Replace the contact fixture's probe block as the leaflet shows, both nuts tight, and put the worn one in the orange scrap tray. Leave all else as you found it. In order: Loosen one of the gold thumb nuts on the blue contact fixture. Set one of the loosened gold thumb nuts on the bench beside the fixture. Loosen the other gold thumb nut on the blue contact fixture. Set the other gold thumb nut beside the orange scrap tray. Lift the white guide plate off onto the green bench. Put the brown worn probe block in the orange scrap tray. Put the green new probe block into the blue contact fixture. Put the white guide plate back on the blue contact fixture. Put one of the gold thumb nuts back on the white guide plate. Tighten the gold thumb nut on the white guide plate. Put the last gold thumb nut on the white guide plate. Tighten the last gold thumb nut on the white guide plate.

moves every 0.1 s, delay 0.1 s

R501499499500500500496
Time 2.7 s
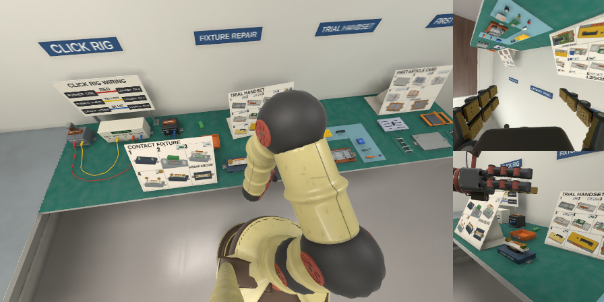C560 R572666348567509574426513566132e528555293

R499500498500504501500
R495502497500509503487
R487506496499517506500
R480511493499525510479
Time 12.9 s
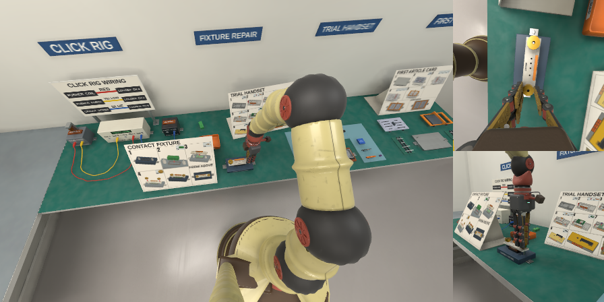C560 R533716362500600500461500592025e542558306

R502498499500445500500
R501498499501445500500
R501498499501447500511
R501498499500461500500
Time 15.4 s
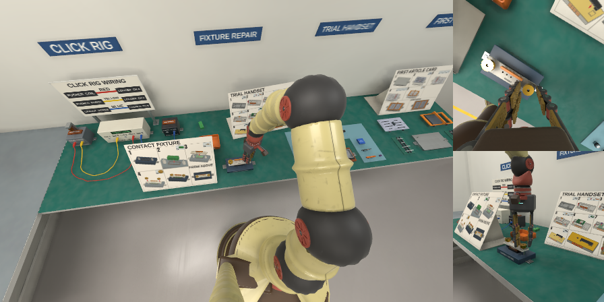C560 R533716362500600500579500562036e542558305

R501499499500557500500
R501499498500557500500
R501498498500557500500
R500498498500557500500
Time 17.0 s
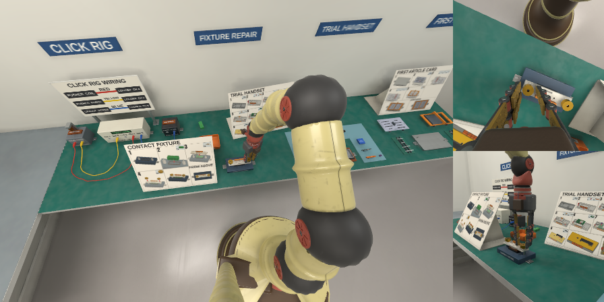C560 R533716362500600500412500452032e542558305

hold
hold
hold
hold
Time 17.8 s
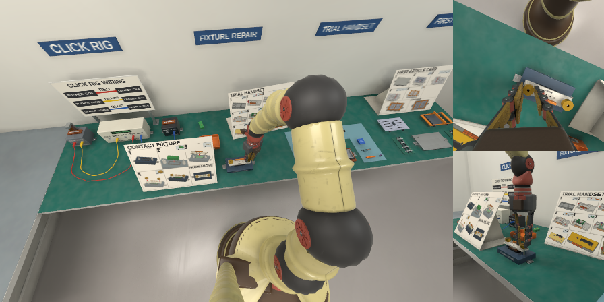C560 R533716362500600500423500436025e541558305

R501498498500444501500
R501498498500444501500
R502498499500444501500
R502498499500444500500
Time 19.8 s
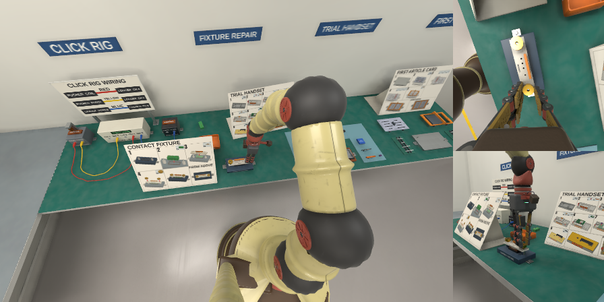C560 R533716362500600500503500600025e541558305

R500498499500443501500
R500499499500443501500
R500498498501444500500
R500498498501447501511
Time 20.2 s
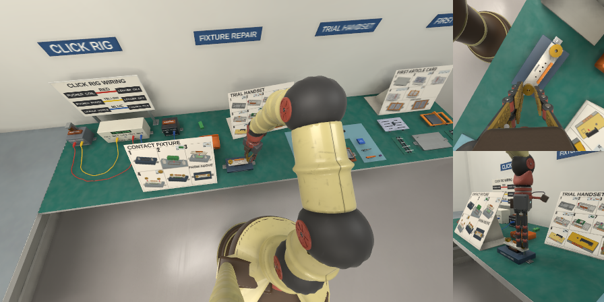C560 R533716362500600499422500563025e541558305

R501499498500461501500
R501499498500477501500
R501498499500490500500
hold
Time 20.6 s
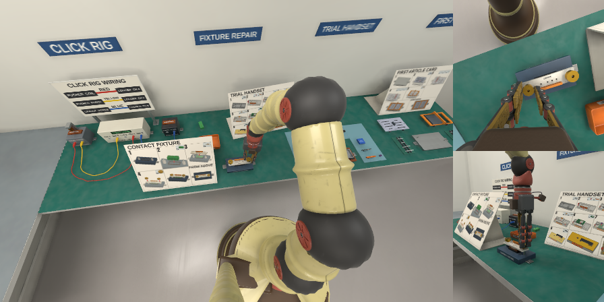C560 R533716362500600500401500510032e541558304

hold
hold
hold
hold
R501499499501522500500
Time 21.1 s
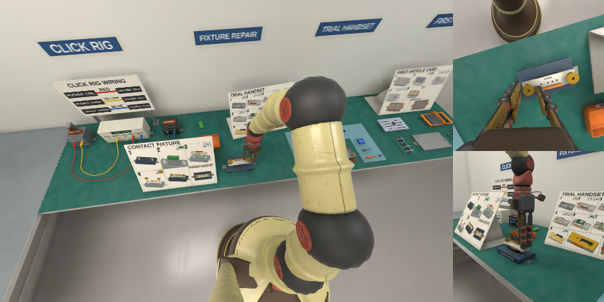C560 R533716362500600500400500508036e541558305

R501499499500543500500
R501499499500553500500
R501498499500554500500
R501498499500554500500
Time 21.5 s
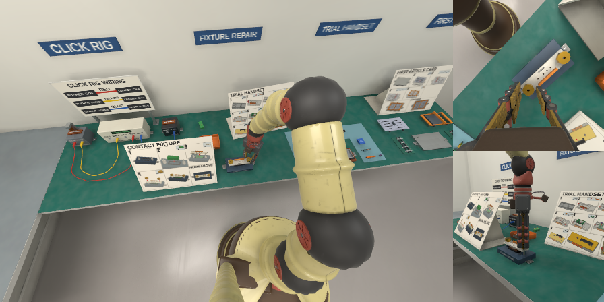C560 R533716362500600500422500562036e542558305

R501498499500554500500
R501498499500554500500
R501499499500553500500
R501499499500553499500
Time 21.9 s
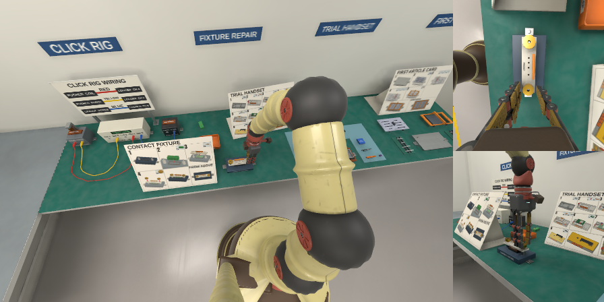C560 R533716362499600500489500599036e542558305

R501498499500554499500
R501498499500554500500
R501498498500554500500
R501499498500554500500
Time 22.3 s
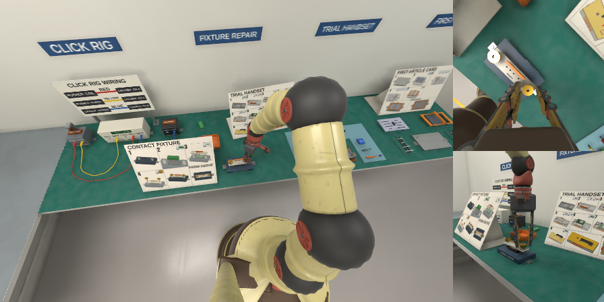C560 R533716362500600500562500579036e542558304

R500498499500553500500
R501498498500553500500
R501498498500554500500
R501499498500554500500
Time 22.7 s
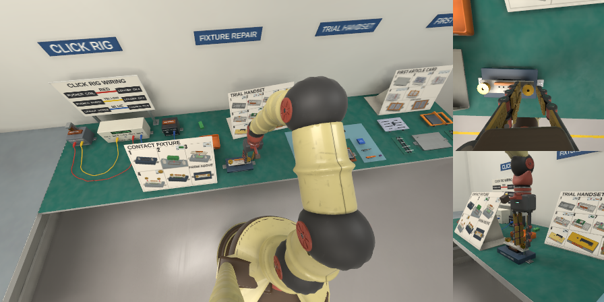C560 R533716362500600500599500513036e542558304

R500498499500554500500
R500498499500554500500
R501498499500554500500
R501499498500554500500
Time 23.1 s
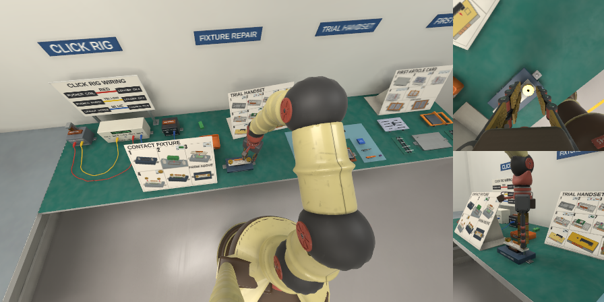C560 R533716362500600500579500439036e542558304

R500499499500554500500
R500498499500553500500
R500498499500553500500
R501498499500554500500
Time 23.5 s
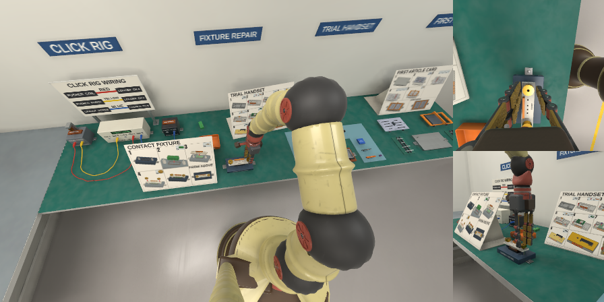C560 R533716362500600500513500401036e541558304

R501498499500554500500
R500498499500554500500
R500498499500554500482
R500499499500553500500
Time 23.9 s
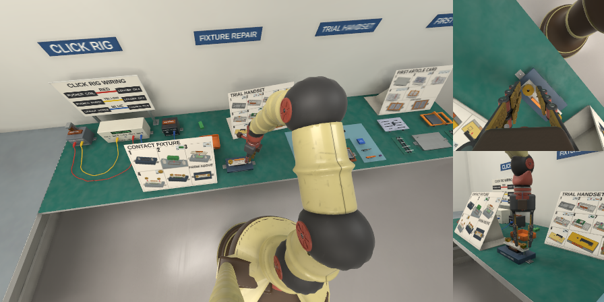C560 R533716362500600500439500421036e542558304

R501499499500550500500
R501498499500532500500
R501498499500512500500
hold
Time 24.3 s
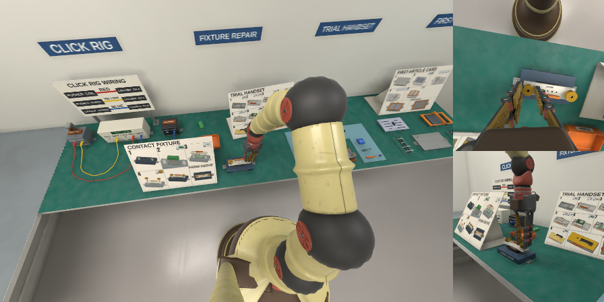C560 R533716362499600500406499465029e542558304

hold
hold
hold
R500498499501477500500
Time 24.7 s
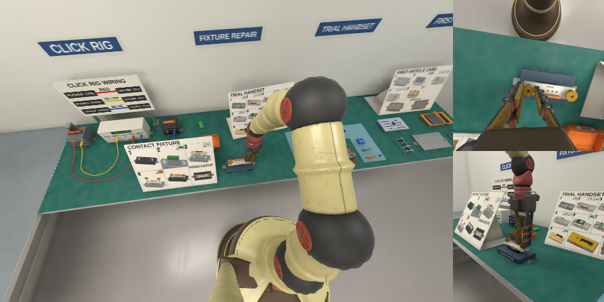C560 R533716362500600500406499467025e542558305

R500498499501454500500
R500498499501444500504
R500498499500443500500
R500498499500443500500
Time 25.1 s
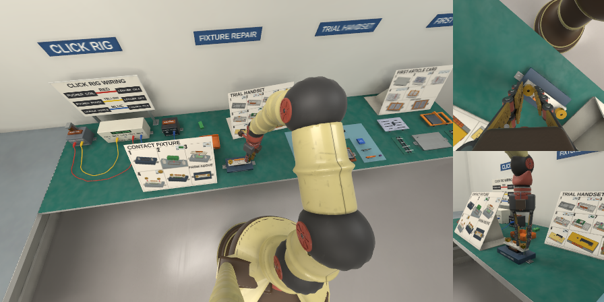C560 R533716362500600500435500424025e541558304

R500498499500443501500
R500498499500443501500
R501498499500443501500
R501498498500443501500
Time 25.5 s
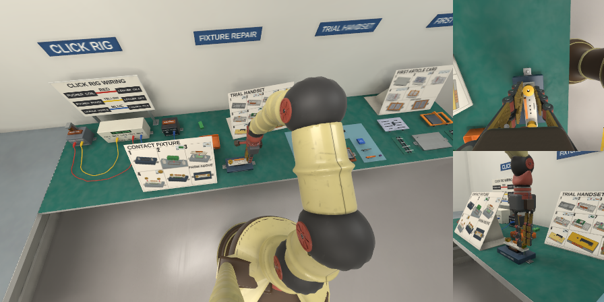C560 R533716362500600500521500402025e541558304

R501498498500443501500
R501498498500443501500
R501498498500443501500
R501498498500443500500
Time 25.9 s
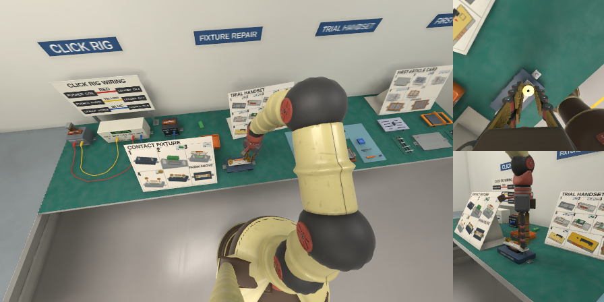C560 R533716362500600500580500441025e542558304

R501498498500443500500
R501498498500444501500
R501498498500444501500
R501498498500443500500
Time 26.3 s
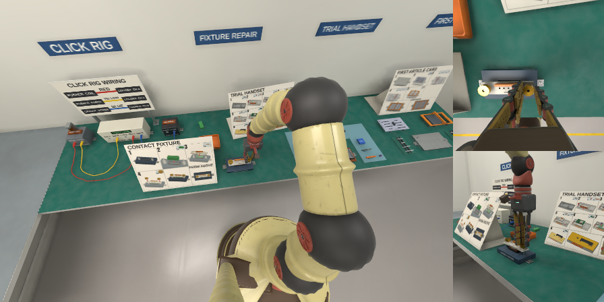C560 R533716362500600500598500519025e542558304

R501498498500443500500
R502498498500443500500
R502498499500443500500
R502498499500443500500
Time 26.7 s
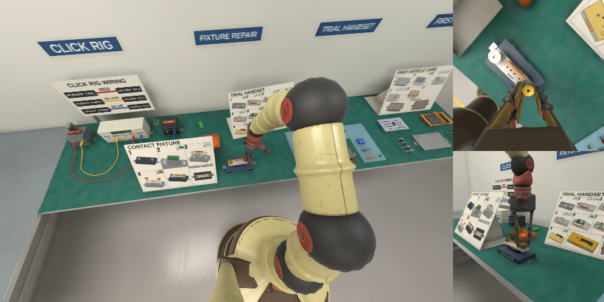C560 R533716362499600500544500590025e542558304

R502498499500443500500
R502498499500443500500
R502498499500444500500
R501498499501444500500
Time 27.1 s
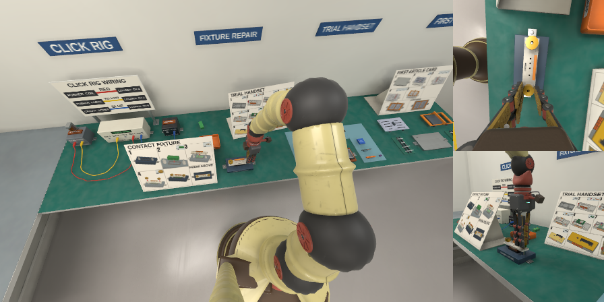C560 R533716362499600500464500593025e542558304

R501498499501443500500
R501498500501443500500
R501498500501446500511
R501498500501460500500
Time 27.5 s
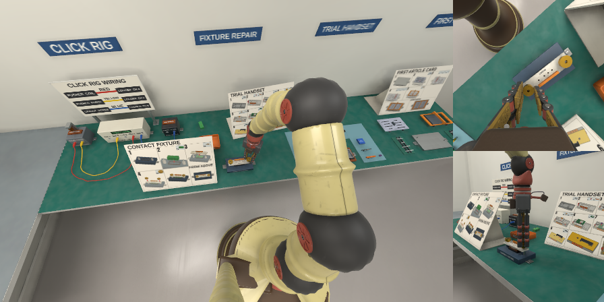C560 R533716362500600500412500547025e542558304

R501498500500477500500
R501498500500491500500
hold
hold
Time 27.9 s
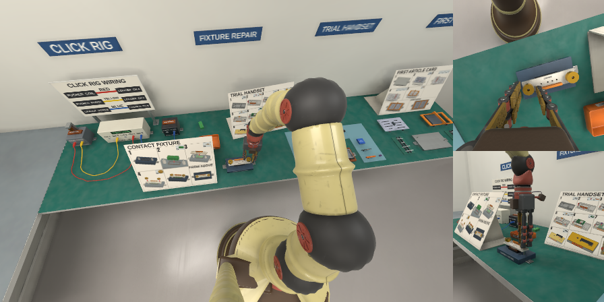C560 R533715362500600500400500509037e541558304

R500498498501500501500
hold
R501499499500500500500
hold
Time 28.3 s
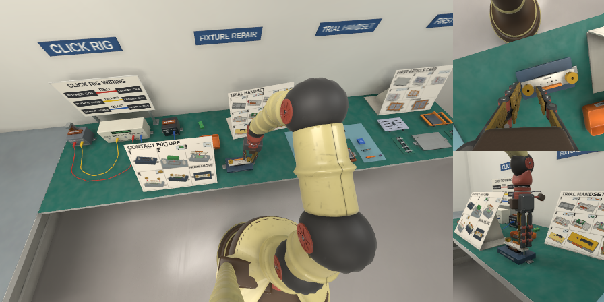C560 R533715362499600501400499508036e542558304

hold
hold
R501498499500521500500
R501498499500543500500
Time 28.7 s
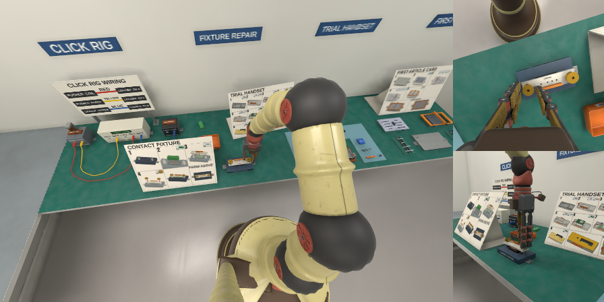C560 R533716362500600500401500511036e542558304

R501499499500553500500
R501499499500554500500
R501499499500554500500
R501498499500554500500
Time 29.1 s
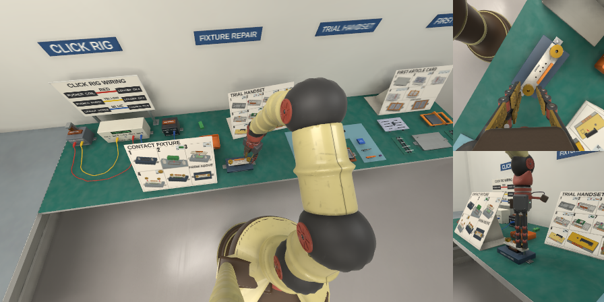C560 R533716362500600500436500577036e542558304

R501498499500554499500
R501498499500554499500
R501499499500554500500
R501499499500554500500
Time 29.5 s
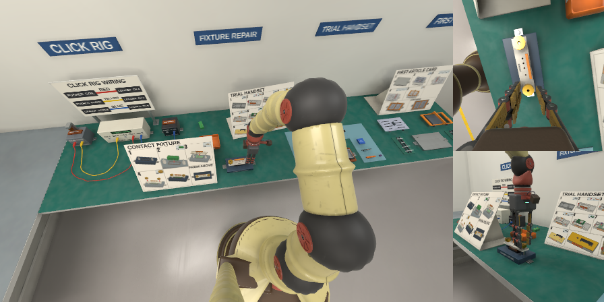C560 R533716362500600500508500600036e542558304

R502498499500553500500
R501498499500553500500
R501498498500554500500
R501498498500554500500
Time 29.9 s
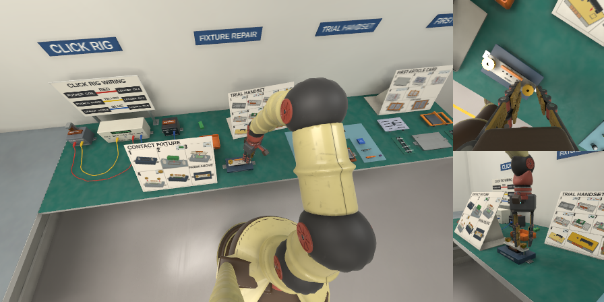C560 R533716362500600500576500565036e542558304

R501498498500554500500
R501498499500554500500
R500499499500553500500
R500499499500553500500
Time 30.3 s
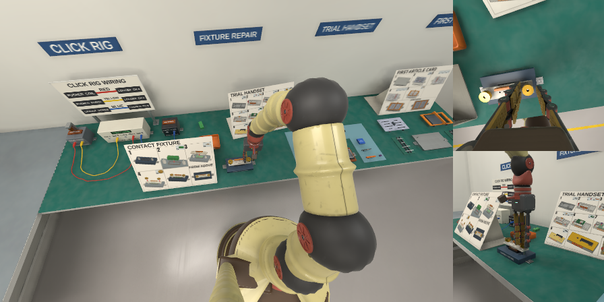C560 R533716362500600500600500492036e542558304

R500499498500554500500
R501498498500554500500
R501498498500554500500
R501498499500554500500
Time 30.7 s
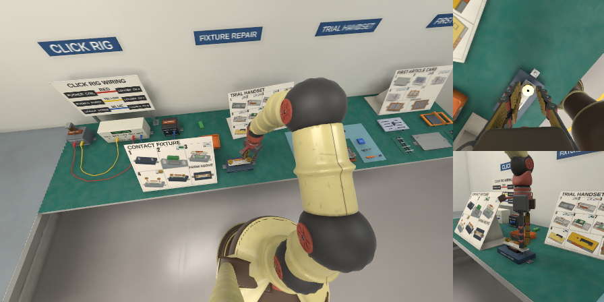C560 R533716362500600500565500424036e542558304

R500498499500554500500
R500498499500553500500
R500498499500553500500
R500498499500554500500
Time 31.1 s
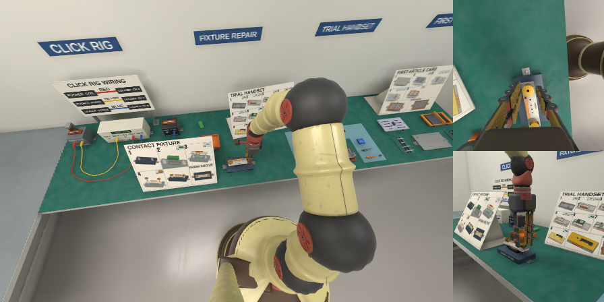C560 R533716362500600500493500400036e542558304

R500499499500554500500
R501499499500554500482
R501498500500554500500
R501498500500550500500
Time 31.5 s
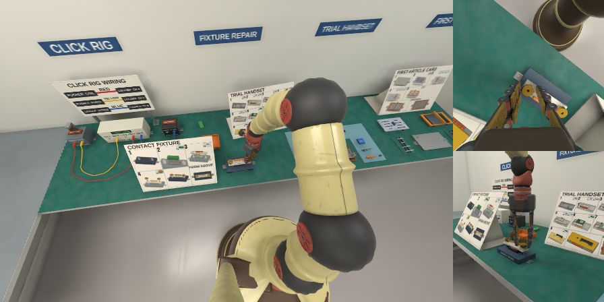C560 R533716362500600500424500434036e542558304

R500498499500532500500
hold
hold
R501498499
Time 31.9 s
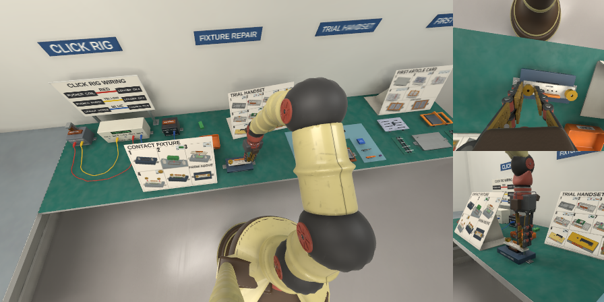C560 R533716362499600500405499467026e542558304

hold
hold
R501498499501477500500
R501498499501454500500
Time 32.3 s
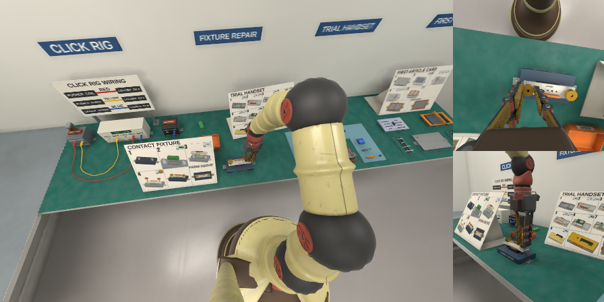C560 R533716362499600500407499464025e542558304

R501498499500444500500
R501498499500444500500
R501498499501444500500
R501498499501443500500
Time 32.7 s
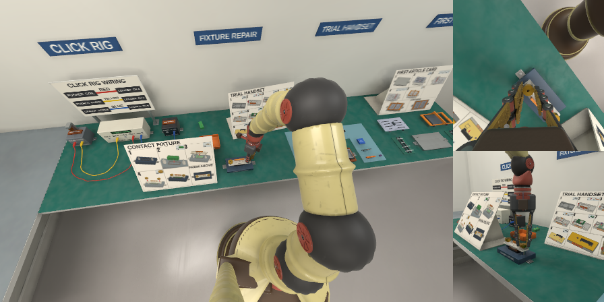C560 R533716362500600500460500408025e542558304

R501498499500443501500
R501498499500443501500
R501498499501444501500
R501498499501443500500
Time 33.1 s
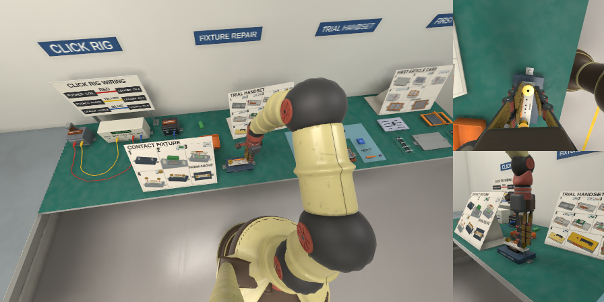C560 R533716362500600500541500409025e542558304

R501498499501443500500
R501498499500443501500
R501498499500444501500
R501498499500444501500
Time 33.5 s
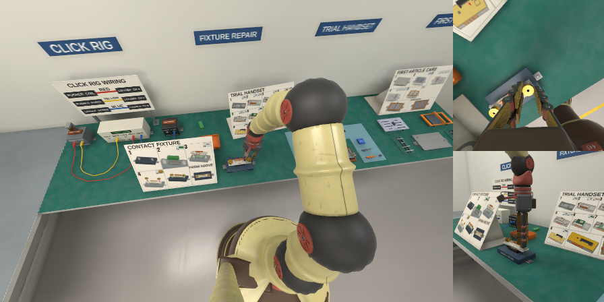C560 R533716362500600500591500458025e542558304

R501498499501443501500
R501498499501443501500
R501498499500443501500
R501498499500443500500
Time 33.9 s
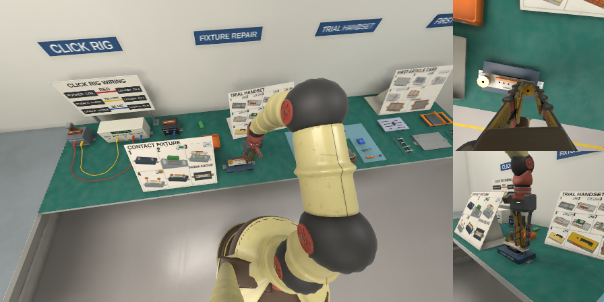C560 R533716362500600501588500547025e542558304

R501498499500443500500
R501498499500444500500
R501498499500444500500
R501498499500443500500
